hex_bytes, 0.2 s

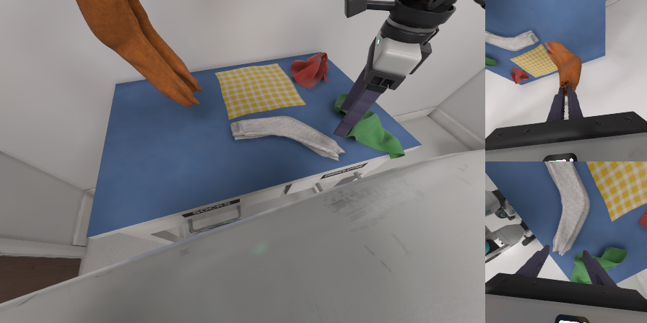R 241 276 294, 0 100 0, 44 0 90, 84. L -169 -7 279, 1 71 71, -100 0 2, 8. Base. Head -19 58. Camera 1138, 0 85 53, 100 0 0

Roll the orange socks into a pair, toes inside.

80080080080080080057E800800800800800800F09800800800800800
